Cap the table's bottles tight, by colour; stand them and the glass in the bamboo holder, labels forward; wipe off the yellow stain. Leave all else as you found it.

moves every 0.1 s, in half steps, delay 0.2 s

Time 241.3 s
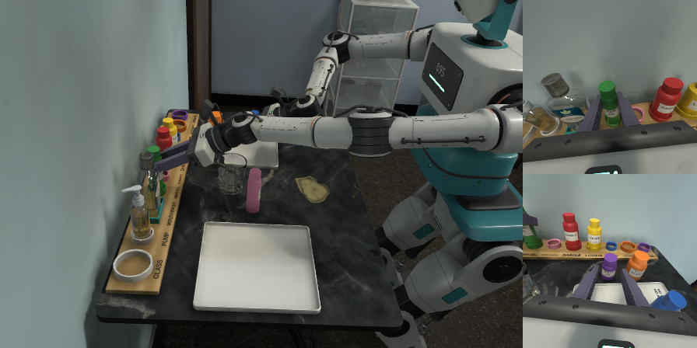C534 R484660540414547518520500598051e568607595 L440652481411547501501500600034e559598440

R463520506 L501504499500500500500
R460522506
R465518507
R473514507497500500500
R483510506497500500478
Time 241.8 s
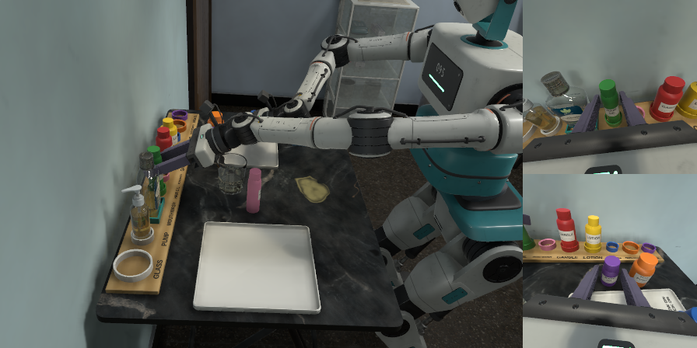C534 R475665541414547518520500598051e567608591 L440652480412547500500500600047e559598440

R493504501500500500500
hold
R500500500
hold
hold
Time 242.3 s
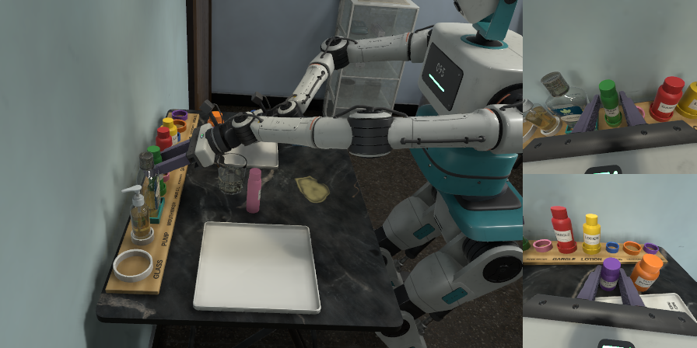C534 R472667541414547518520500598038e567609590 L440652480412547500500500600047e559598440

L501500501
R500494500 L506498500
R500484500500500500490 L513492499
R500462500 L525486500e499476470
R499444501 L541482507e499468465
R493432510 L559478514
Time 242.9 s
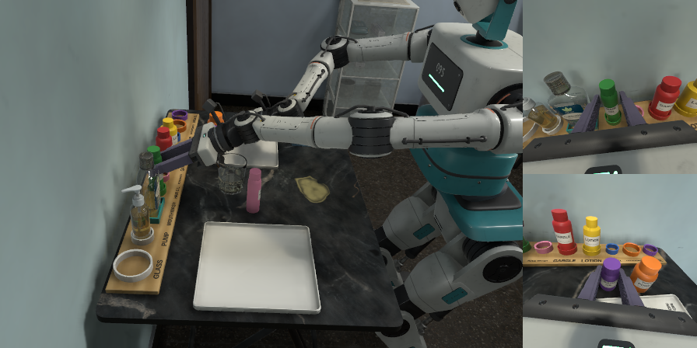C534 R472666542414547518520500598037e567609590 L442651480412547500500501600047e559597438

R486430520500498500500 L578478521500500503540
R472436540500496500500 L595482527500500506540
R459444555500494500500 L606486530500500506540
R450454569500492500500 L613488528500498506540
R445464575499492501500e510486524 L619494523500498506540e501490487
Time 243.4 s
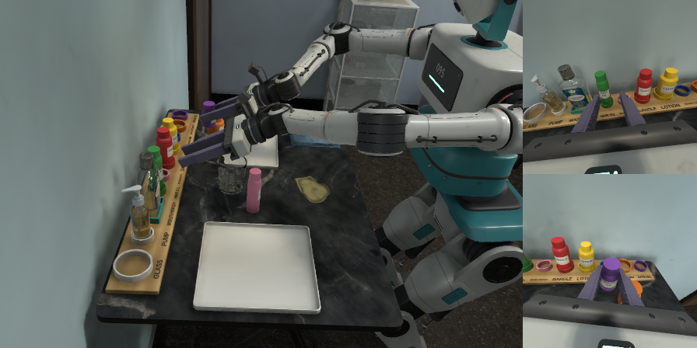C534 R467647548413547516518500598037e567600596 L463646486410544500501500600047e560589426

R443486576499492501500e514482523 L617498519500500508522e504494496
R446510573500492500500 L612502516500500508500
R448534572500492500500 L593518514500498506500
R449552571501492501500 L571532511499498504500
R453556566501492501500 L544542507499500504500
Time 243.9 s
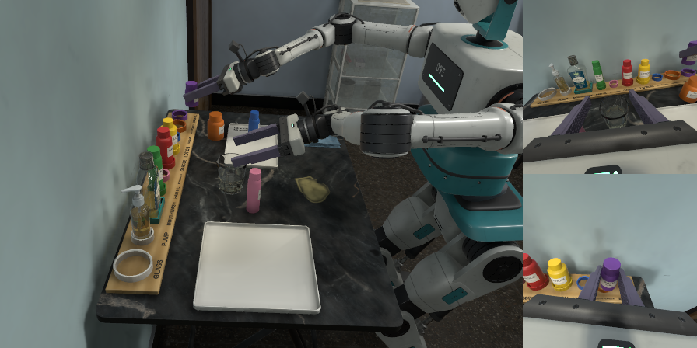C534 R452643568413548509511501599037e571595603 L495644492407538501501500600092e560587423

R460552557500494500500 L523542503501500504500
R473538538500496500500 L510534501
R483524523 L503524500
R493512510500498500500 L500512500
L500504500499500501500
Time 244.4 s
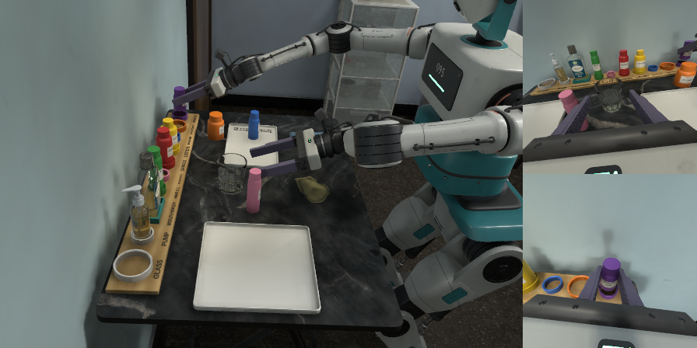C534 R441655583412547504505501600037e570600600 L503654493406535500500500600092e560595427

hold
hold
R500504497
R500510497
R501518499
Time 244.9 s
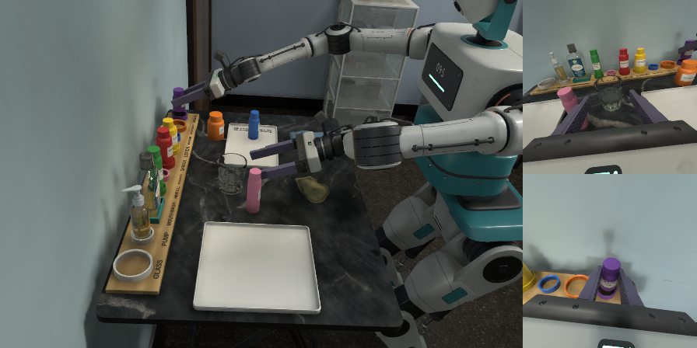C534 R440656584412547503504501600037e569601599 L504655493406534500500500600092e560597427

R501524499501500499500
R501526499
R500524500
R500518503
R500514500
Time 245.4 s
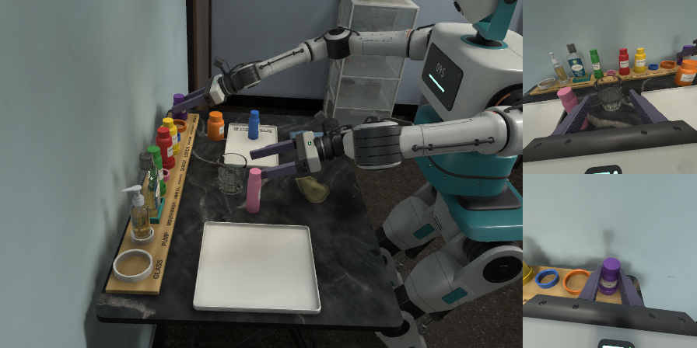C534 R441662583412548504504500600037e569604597 L504655493406534500500500600092e560597427

hold
hold
L493504499
L484506499
L475508497
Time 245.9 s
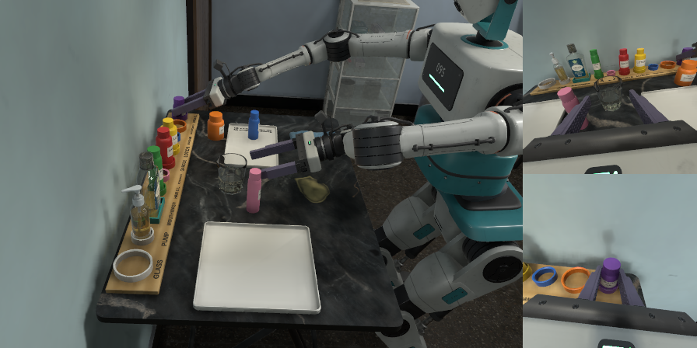C534 R440664584412547504504500600037e569605596 L503655493406534500500500600092e560597427

R501504499500500500514 L466512500
L459516499
L458518500501500499500
L459516501
L463514500
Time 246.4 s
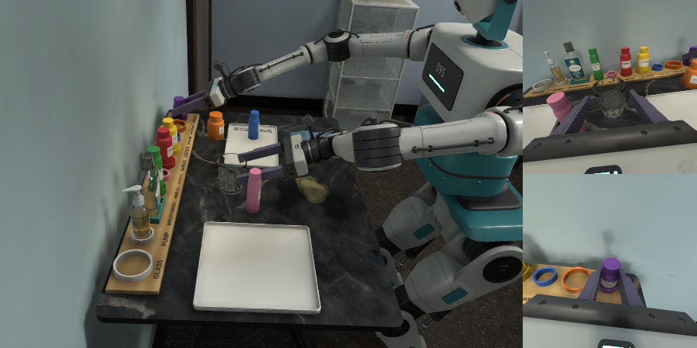C534 R441664584412547504504500600038e569605596 L495658492406534500500500600092e560598428

L475508500
L486504500500500500477e499496507
L494502500
hold
hold
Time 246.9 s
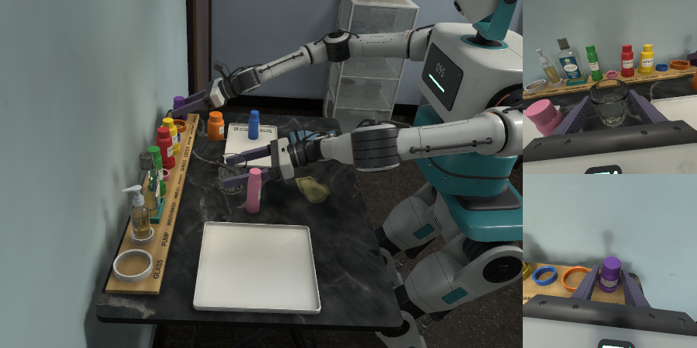C534 R441664583412547504504500600051e569606596 L487661493406534500500500600092e560599429

L500500500
hold
hold
R506498500 L500496500500500500492
R513494499 L500490500
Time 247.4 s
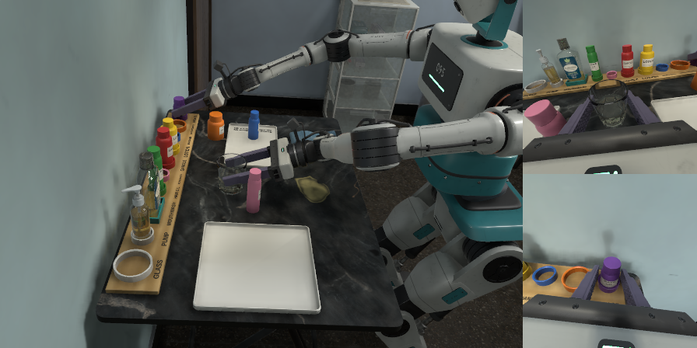C534 R441664583412547504504500600051e569606596 L487661493406534500500500600075e560599429

R524484499 L500474500
R535474499 L497458500
R545464497500496500500 L500440500
R554456492500492500493 L500428500
R566454485500490500500 L500420500499498501500
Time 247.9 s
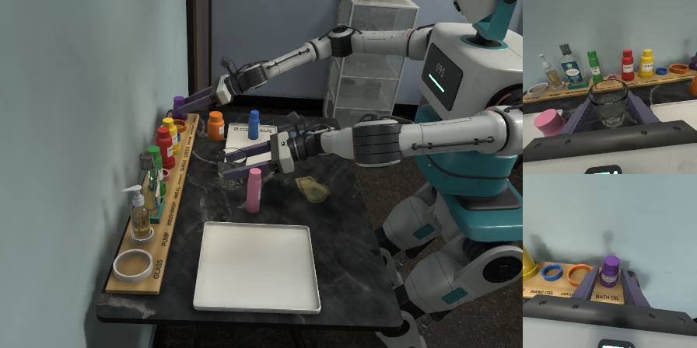C534 R447660583412547504504500600051e572604603 L487655492406535500500500600075e560596428

R578456479500486500500 L499418496
R593462472500482500500 L494426486e506452480
R609466468500482500500 L489440475
R617470465499482499500 L483456458501498501500
R617470462499480499500 L477470443
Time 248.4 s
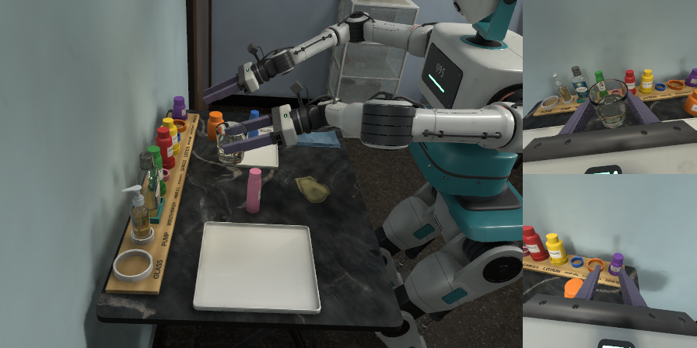C534 R469648578412547493492500600044e587597620 L486635490406535499499501600075e560584423

R617474462500480500500 L472488432500498500500
R616478463500480500500 L468498422
R602492469499480499500 L469502418
R583510473499482499500 L469502418499498501500
R557536480500484497500 L468504417e524498453
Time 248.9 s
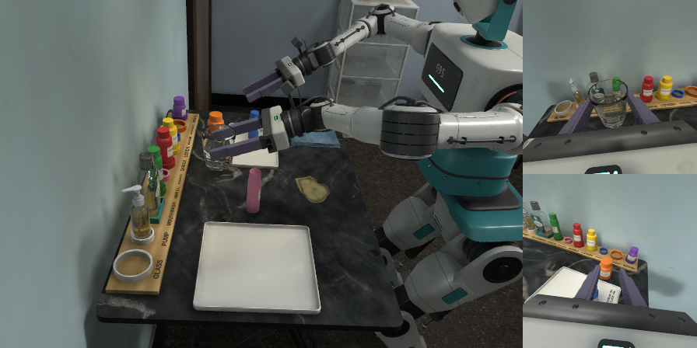C534 R501640568414547478475500597044e610593633 L479630472406535498497500600075e565579410

R533556487500484500500 L466506418500498500500e526498455
R516564493500486500500 L468504417e527502456
R508560497499490499500 L468504417e527504459
R503542497500494500500 L465502419499498501500e520502472
R501524499500496500500 L459504422
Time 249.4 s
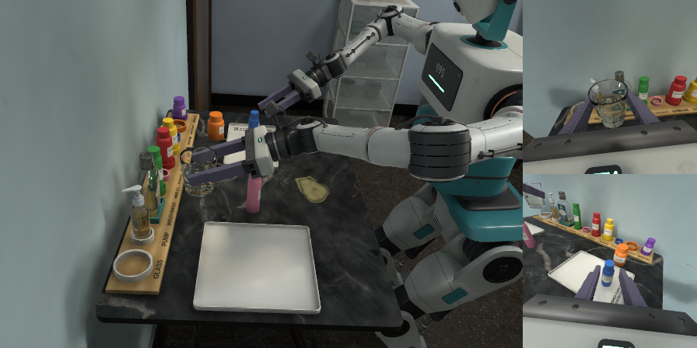C534 R512651565418547467462500593044e619594635 L471632451406535496496500600075e572580396

R500512500 L453506428501498501500
L449508432
L444508438500498500500
L439510442
L441516452499498501500
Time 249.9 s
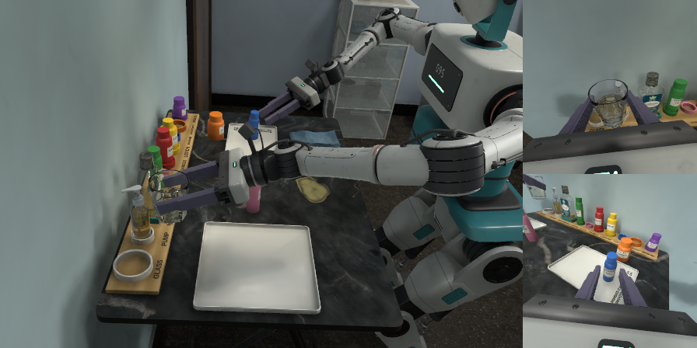C534 R512657564420547464459501591044e618596635 L458634430406534496495500600075e576582390

L446524457499496501500
L456534467
L468540476
L482542484
L492538494
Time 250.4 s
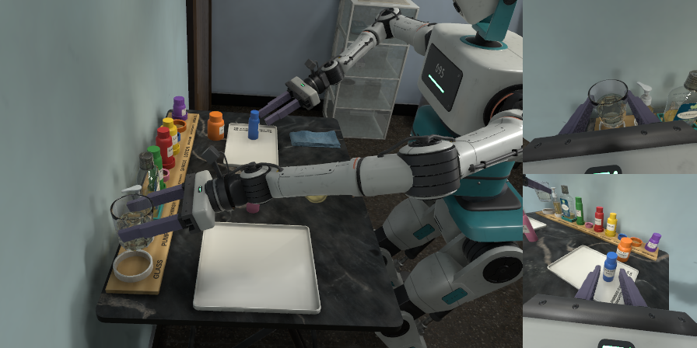C534 R512657564420547464459501591044e618596635 L442642416406534494493501600075e571588396

L499526501
L501516501500498500500
L500506500
hold
hold
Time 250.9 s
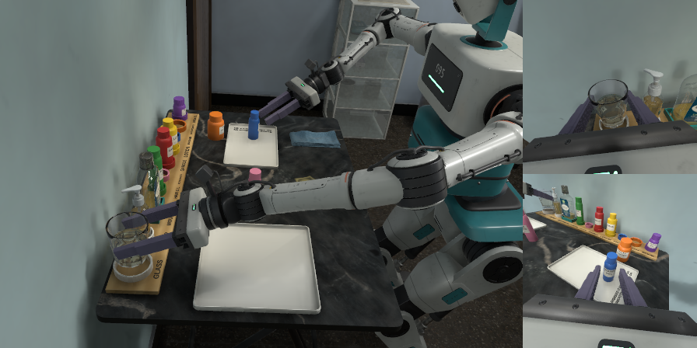C534 R512657564420547464459501591044e618596635 L440650414406535493493500600075e570596400

hold
hold
hold
L501496501
hold
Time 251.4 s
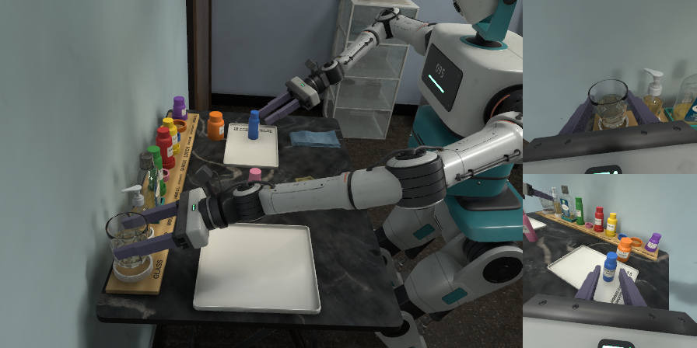C534 R512657564420547464459501591044e618596635 L440650414406535493492500600075e569596400

L500496500
hold
hold
L503500500
L503506500
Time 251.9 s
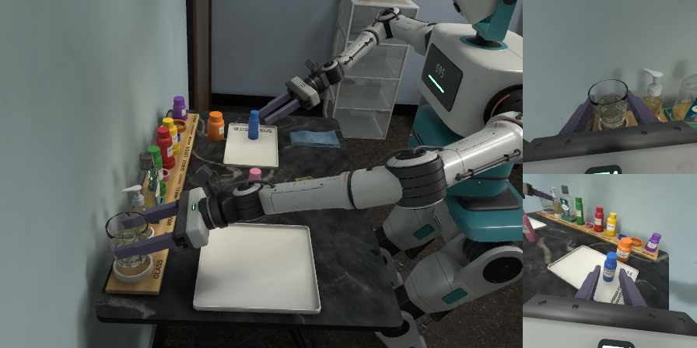C534 R512657564420547464459501591044e618596635 L440650414406535493492500600075e569596400

L501516499
L501522499
L503524500
L501522501
L500518500
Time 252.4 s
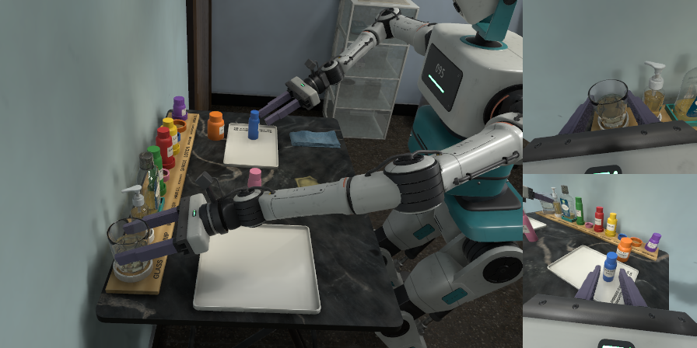C534 R512657564420547464459501591044e618596635 L440654414406535493492500600075e569599401

L501510499
hold
hold
hold
R496502499 L500502500500502500516
